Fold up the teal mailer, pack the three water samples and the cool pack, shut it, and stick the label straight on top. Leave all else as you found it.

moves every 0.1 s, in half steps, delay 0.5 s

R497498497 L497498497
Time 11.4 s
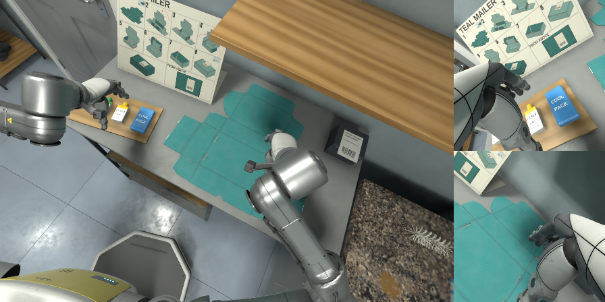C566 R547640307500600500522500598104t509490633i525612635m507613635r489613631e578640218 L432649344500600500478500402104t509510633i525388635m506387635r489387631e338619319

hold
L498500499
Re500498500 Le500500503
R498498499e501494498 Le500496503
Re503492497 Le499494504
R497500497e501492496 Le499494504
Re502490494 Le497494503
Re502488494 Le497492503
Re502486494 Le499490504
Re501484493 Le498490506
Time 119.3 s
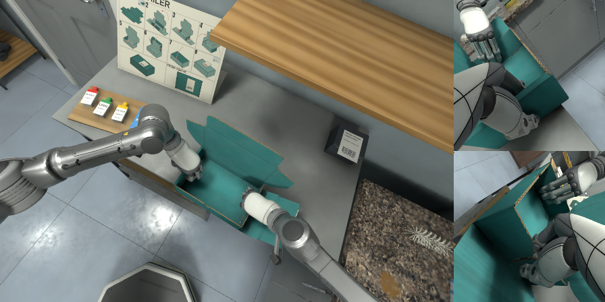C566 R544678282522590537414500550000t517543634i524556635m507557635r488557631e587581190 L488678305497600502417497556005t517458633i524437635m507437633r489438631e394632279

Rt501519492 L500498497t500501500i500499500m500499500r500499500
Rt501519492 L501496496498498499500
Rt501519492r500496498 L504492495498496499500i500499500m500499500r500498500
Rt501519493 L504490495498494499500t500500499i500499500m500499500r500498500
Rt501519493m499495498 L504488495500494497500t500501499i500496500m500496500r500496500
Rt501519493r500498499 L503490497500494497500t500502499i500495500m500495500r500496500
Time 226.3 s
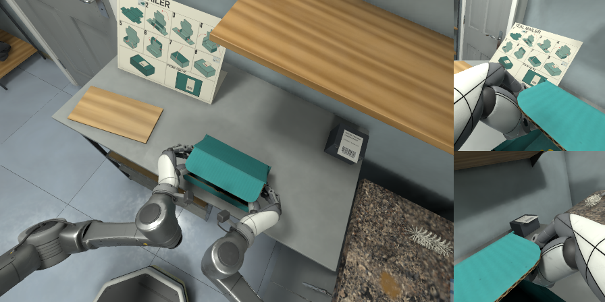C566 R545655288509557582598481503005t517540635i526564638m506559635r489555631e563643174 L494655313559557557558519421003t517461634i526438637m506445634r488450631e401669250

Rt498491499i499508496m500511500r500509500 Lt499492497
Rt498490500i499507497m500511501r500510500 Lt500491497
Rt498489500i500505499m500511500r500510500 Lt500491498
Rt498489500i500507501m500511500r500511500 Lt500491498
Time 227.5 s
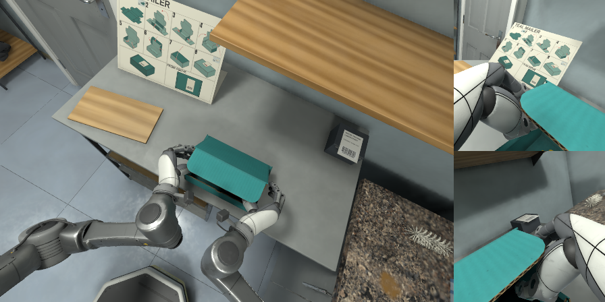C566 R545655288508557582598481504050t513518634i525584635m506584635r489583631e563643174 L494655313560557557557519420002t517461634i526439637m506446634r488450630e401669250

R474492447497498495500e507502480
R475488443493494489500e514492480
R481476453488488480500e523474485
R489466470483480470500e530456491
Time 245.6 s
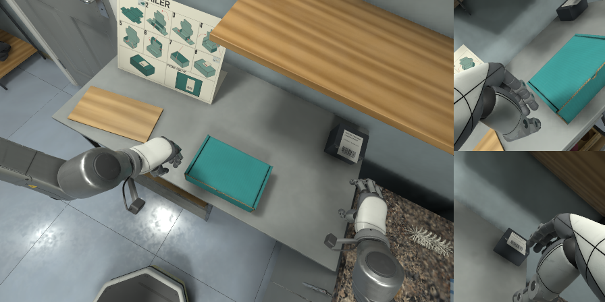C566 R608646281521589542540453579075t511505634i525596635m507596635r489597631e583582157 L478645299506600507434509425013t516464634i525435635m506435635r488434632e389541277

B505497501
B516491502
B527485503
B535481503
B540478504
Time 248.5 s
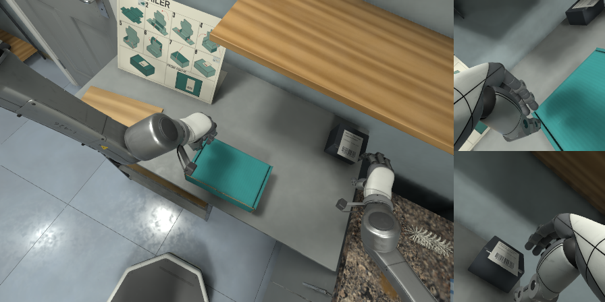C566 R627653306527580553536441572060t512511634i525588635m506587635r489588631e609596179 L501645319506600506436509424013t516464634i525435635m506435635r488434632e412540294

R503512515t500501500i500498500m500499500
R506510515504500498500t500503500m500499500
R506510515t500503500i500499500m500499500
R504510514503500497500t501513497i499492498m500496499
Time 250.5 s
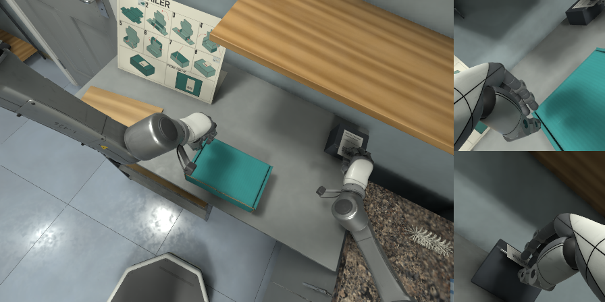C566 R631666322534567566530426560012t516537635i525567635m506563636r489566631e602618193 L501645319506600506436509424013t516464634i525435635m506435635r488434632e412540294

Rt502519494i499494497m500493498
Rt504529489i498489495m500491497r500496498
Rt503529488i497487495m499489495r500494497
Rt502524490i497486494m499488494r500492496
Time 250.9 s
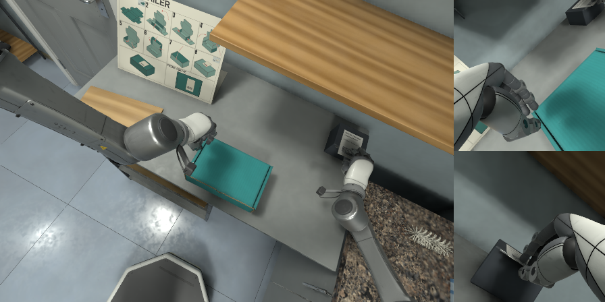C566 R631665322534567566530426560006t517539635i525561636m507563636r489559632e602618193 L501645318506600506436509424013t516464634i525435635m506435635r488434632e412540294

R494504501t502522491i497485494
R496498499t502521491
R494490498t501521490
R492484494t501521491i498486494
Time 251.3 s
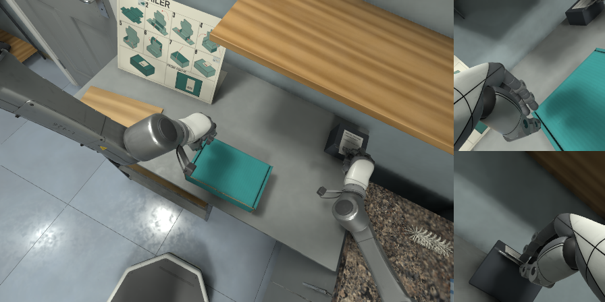C566 R631664322534566566530425560000t518546633i525560635m507562636r489558632e602617193 L500645318506600507436509424013t516464634i525435635m506435635r488434632e412540294

R491478490502502501500t501522490
R488464483507502498500t501522491r500495498
R490454481511500496500t501521490i498486493e509484486
R488446480514500493500t500520491i498485493r500501501
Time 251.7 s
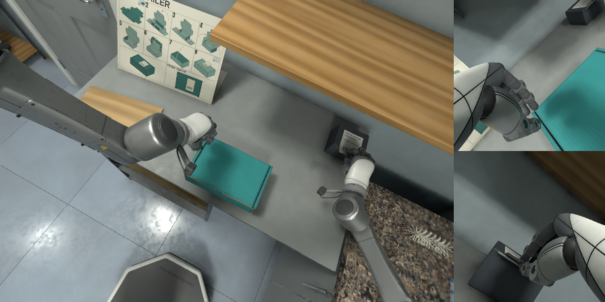C566 R631664322534567567529425560000t518546633i524559635m507560636r489558632e602617193 L501645319506600506436509424013t516464634i525435635m506435635r488434632e412540294

R488440480515500492500t500520491
R486438476518500491500t500519491
R484436476519500493500t500519491r500499500
R490458484512500495500t500519491i497486494r500499500
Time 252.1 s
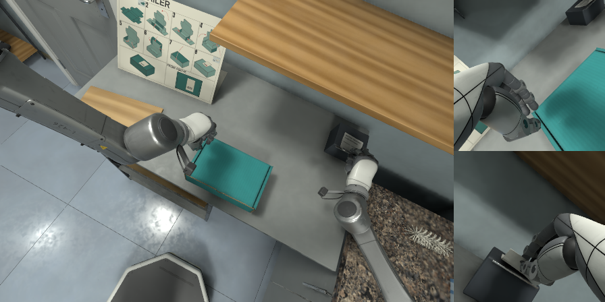C566 R629660321535565568529424558000t518548633i524559635m507558635r489552629e603615190 L501645318506600506436509424013t516464634i525435635m506435635r488434632e412540294

R494484495t500519491
Rt500519491
Rt499519491
Rt499519491i498485493
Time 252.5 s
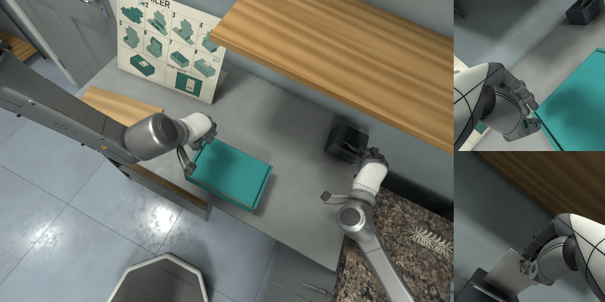C566 R627647316538555574525417549000t518548633i525559635m507559635r489553630e606611184 L501645319506600506436509424013t516464634i525435635m506435635r488434632e412540294

Rt499519491
R490492497t499519491m499491495
R478488495t499519492i498486494e500490503
R465486495t499519492
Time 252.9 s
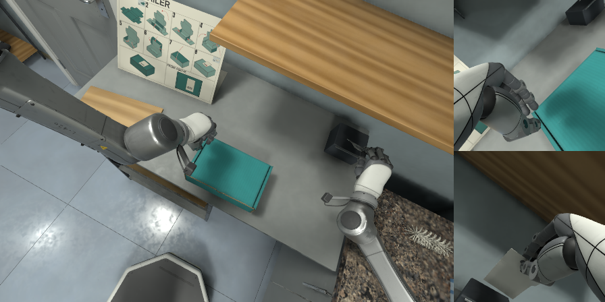C566 R626642315539550577523414545000t518548633i524559635m507558635r489552630e607611182 L501645319506600506436509424013t516464634i525435635m506435635r488434632e412540294

R458490494t499519492
R448494493501498498500t498519492
R435494490t498519492
R419496488t498519491e496508507
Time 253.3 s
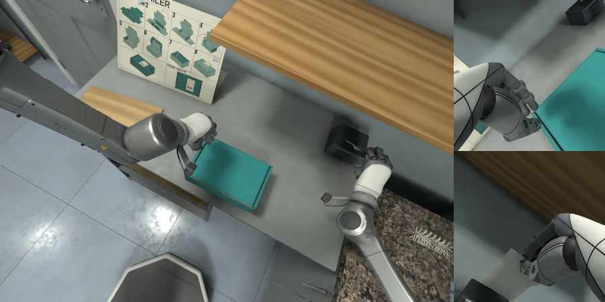C566 R625641314539550577523414545000t518548633i524559635m507558635r489552630e607611182 L501645318506600506436509424013t516464634i525435635m506435635r488434632e412540294

R407496487t498519491e494506516
R401496488t498519491
R401496488500498500500t498518492
R402498486t498518492
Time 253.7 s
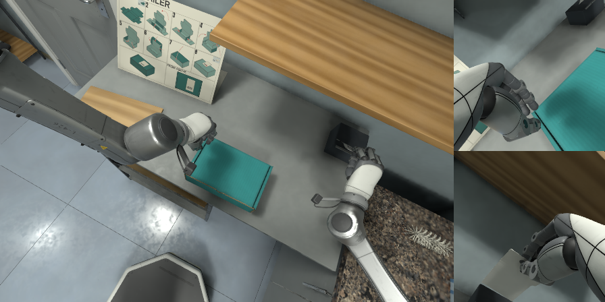C566 R618640313539550577522413545000t518548633i525559635m507558635r489552630e607610181 L501645318506600506436509424013t516464634i525435635m506435635r488434632e412540294

R403498485t498518492e486522530
R401496485t497518492e483522536
R399496487t497518492e480526540
R399498487t497518492e477528543
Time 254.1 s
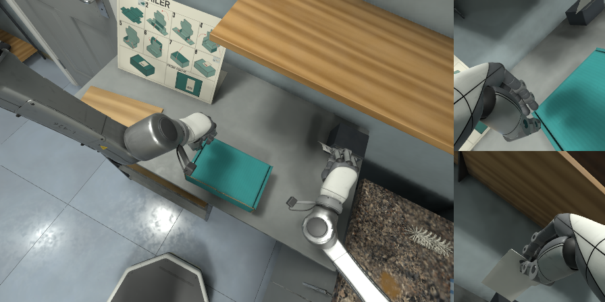C566 R596639311539550578522413545000t518548633i525559635m507558635r489552630e606611183 L501645318506600506436509424013t516464634i525435635m506435635r488434632e412540294

R402498486500498500500t497518492
R402498486t497518492
R402498486t497518492e462536552
R402500486t497518492e458534554
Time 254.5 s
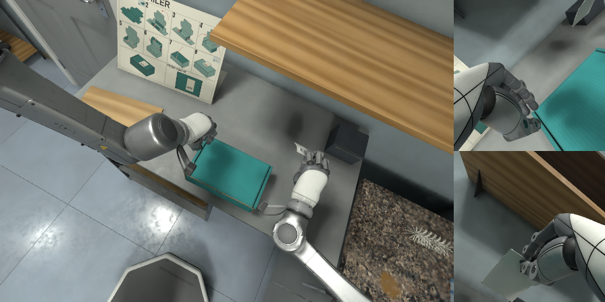C566 R575639308538550578522413545000t518548633i525559635m507558635r489552630e604616188 L501645318506600506436509424013t516464634i525435635m506435635r488434632e412540294

R403500485t497518492e454536553
R419500488500498500500t497518492e457528545
R445500491t496518492
R464500493t496518492
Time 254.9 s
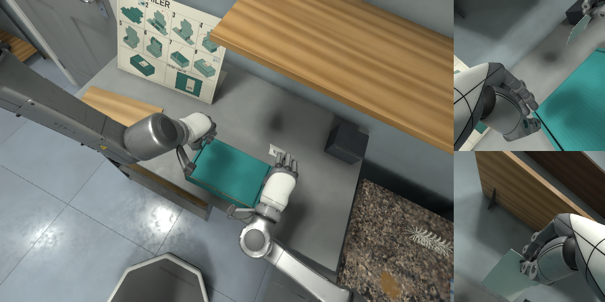C566 R554639305537550578522413545000t518548633i525559635m507558635r489552630e598624198 L501645319506600506436509424013t516464634i525435635m506435635r488434632e412540294

R471502494t496518492m499490495
R471504494t496517492
R471504494t496517493
R475510495t496518492
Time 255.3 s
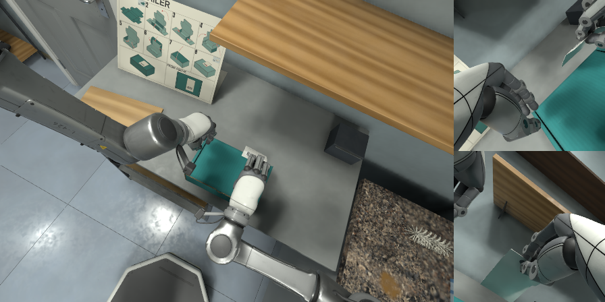C566 R537639303537550578522413545000t518548633i525559635m507558635r489552630e589631208 L500645319506600506436509424013t516464634i525435635m506435635r488434632e412540294

R485520496t496518492m500491495
R494528492t496518492e494510498
R497530487t496518492e497510495
R493528484t495518492e496516492
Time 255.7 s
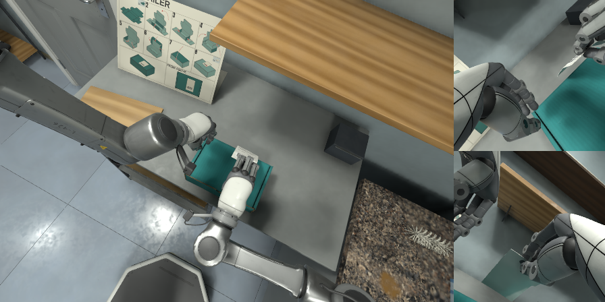C566 R529640302537550578521413545000t518547633i525558635m506558635r489552630e584634212 L500645319506600506436509424013t516464634i525435635m506435635r488434632e412540294

R491530480t495518492e495518491
R491530480t495518492
R491528482t495518492
R491530482t495518492
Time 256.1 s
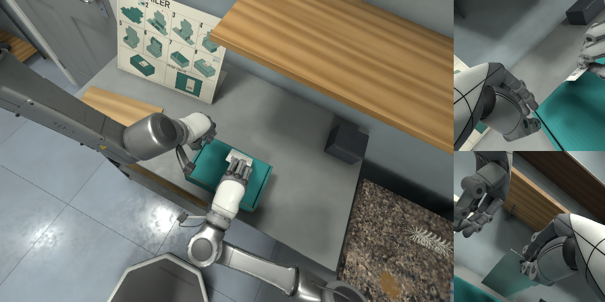C566 R526645301537550578521413545000t518547633i525558635m507558634r489552630e581638213 L500645319506600506436509424013t516464634i525435635m506435635r488434632e412540294

R493530484t495518493
R495522488t495518493
Rt495517493
Rt495518492
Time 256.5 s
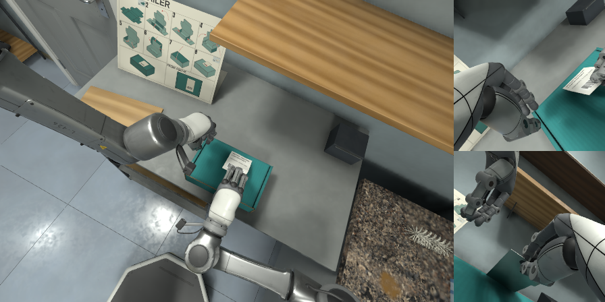C566 R524652297537550579521413545000t518547633i525558635m507558634r489552630e580641211 L500645319506600506436509424013t516464634i525435635m506435635r488434632e412540294

Rt495518492
Rt494517492
R500498497t494517493
Rt494517493
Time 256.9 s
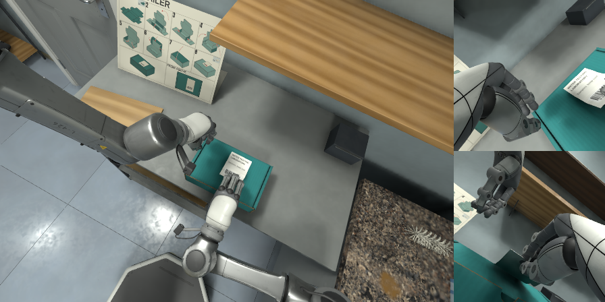C566 R523658295537550578521413545000t518547633i525558635m507558635r489552630e578646209 L500645319506600506436509424013t516464634i525435635m506435635r488434632e412540294

R503500497t494517493
R503500497t494518492
Rt494518492
Rt494518492
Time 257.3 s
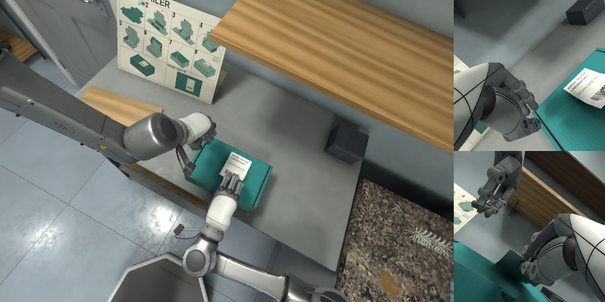C566 R523658295537550578521413545000t518547633i525558635m507558634r489552630e578646209 L500645319506600506436509424013t516464634i525435635m506435635r488434632e412540294

Rt494518493
Rt494518493 L505500497499500502500
Rt494518493 L534508494492498506500e547506500
Rt494518492e502494507 L566518490485494511500e584512499
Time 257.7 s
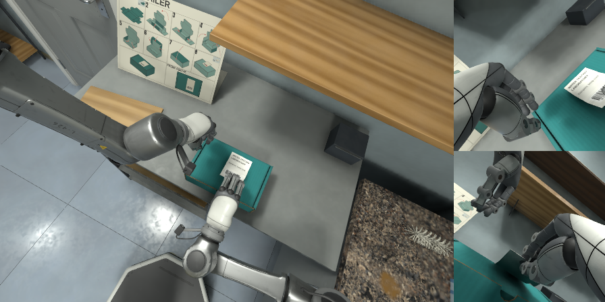C566 R523658294537550578521413545000t518547633i525558634m507558634r489552630e579646208 L500645319506600506436509424013t516464634i525435635m506435635r488434632e412540294

Rt494518492 L582524485482492516500e603516495
Rt494518492 L585524485482494516500e603522492
Rt494517492 L582524485483494514500e597534492
Rt494517492 L577524486483494514500e594540490
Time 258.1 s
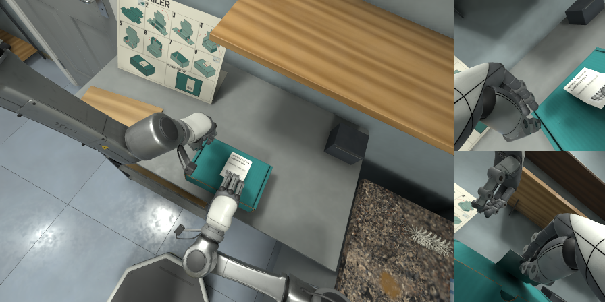C566 R523658294537550578521413545000t518547633i525558635m507558635r489552630e579646208 L501645318505600505436507424013t516464634i525435635m506435635r488434632e413540294

Rt494518492 L563526487485494511500e580538488
Rt494518493 L546528489491496508500e565538491
Rt494518493 L522532492e538534498
Rt494518493 L505532497500500500500e520530504
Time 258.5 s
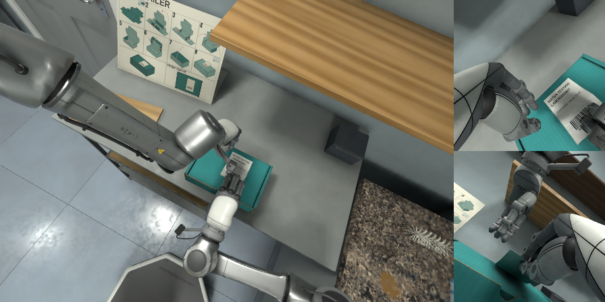C566 R524658294537550578522413545000t518547633i525558635m507558635r489552630e579645209 L519651316493599491440489421013t516464634i525435635m506435635r488434632e432543292

Rt494518492 L496526499
Rt494518492 L496516499
Rt494518492 L498514499
Rt494518492m499490494 L497516497
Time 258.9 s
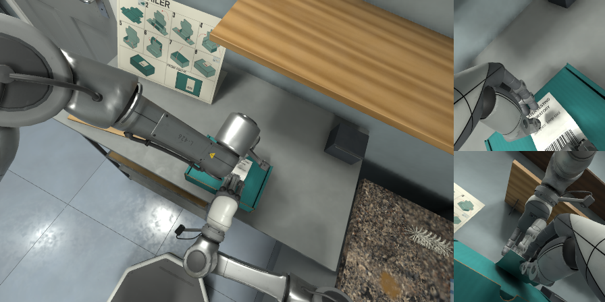C566 R524658294537550578522413545000t518547633i525558634m507558634r489552630e579645209 L531657313486597480444476421013t516464634i525435635m506435635r488434632e449550290

Rt494518492 Li501496501
Rt494518492 Li501494502m500497501
Rt494518492 Li501493502m500496501
Rt494518492 Li501492503
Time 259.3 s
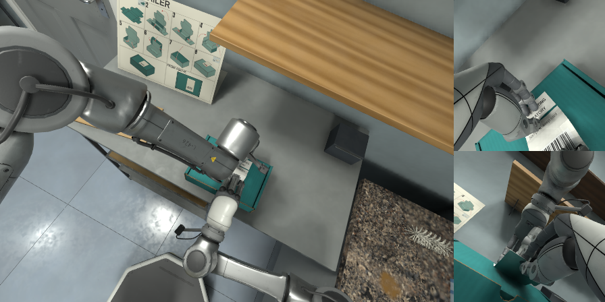C566 R523658294537550578521413545000t518547633i525558634m507558635r489552630e579645209 L531662313486597481444476421011t516464634i524437635m506436635r488434632e451554291

Rt494518492 Li502491503m500495502
Rt494518492
Rt495514494i498490495m499493496 Li502490503m501495502
Rt498505499i499497499m500497499 Li502489503
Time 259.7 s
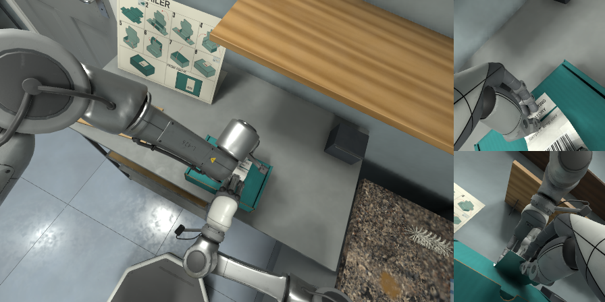C566 R523658294537550578521413545000t518547633i525558634m507558634r489552630e579645209 L532662313487597481444477421009t516464634i524439634m506437634r488434632e451555291

Rt500499500i500501500m500501500 Li502488504m501495503
Rr500501500 Li502488504
Ri500501500m500501500r500502500 Li502487504m500495503
Rt500499500i500501500m500501500 Li502486503
Rt500497500i500503500m500503500r500504500 L497516497
Rt498491500i500507500m500507500r500509501 Li502485503
Rt498488500r500509500 Li502484504m500494503
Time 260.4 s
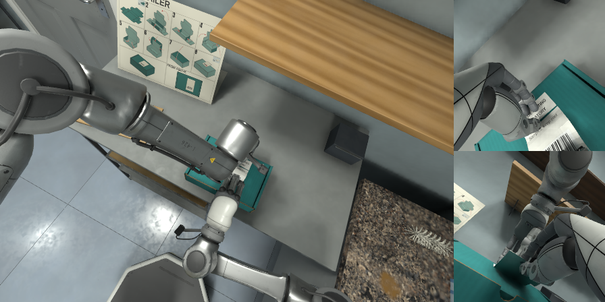C566 R523658294537550578521413545000t518546634i525559635m507559635r489552630e579645209 L531662313487597481444477421011t516464634i525438634m507436634r488434632e451555291

Rt498488501i500505501m500505501r500510501
Rt498491501r500507501 Li503483504
Rt499494500 Li503482504
Rt499497500 Lm501494503
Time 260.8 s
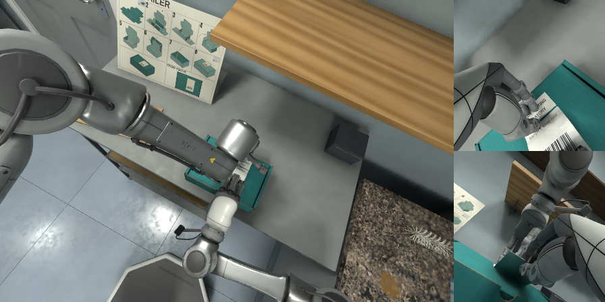C566 R523658294537550579521413545000t518544633i525560635m507560635r489554630e579645209 L532662313487597481444477421011t516464634i524438634m506436635r488434632e451555291

Rt500499500r500501500 Li503481503m501493503
Rt500501501
Rt500502500 Li503480504
Rt500503500 Li503481504
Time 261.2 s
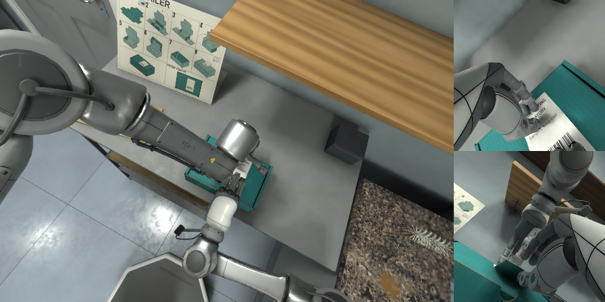C566 R523658294537550579521413545020t515531634i525567635m507567635r489566631e579645209 L532662313487597481444477421011t516464634i524438635m506435635r488434632e451555291

Rt501503500 Li503481504
Rt501503500 L497516497i504480504m500493503
Rt500503500
hold
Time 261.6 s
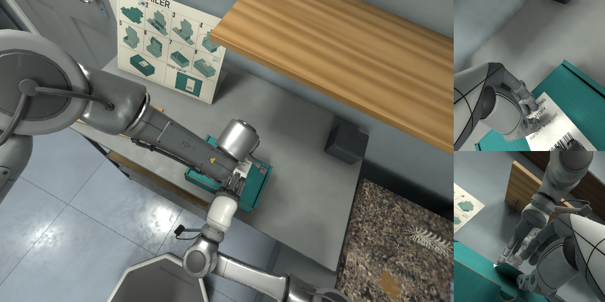C566 R523658294537550579521413545023t515528634i525567636m507567635r489568631e579645209 L531662313487597481444477421012t516464634i525437634m507435635r488434632e451555291

R499500502t500502500 Li504480503
R499500504
Li504480503
R499500502 Lm500494502
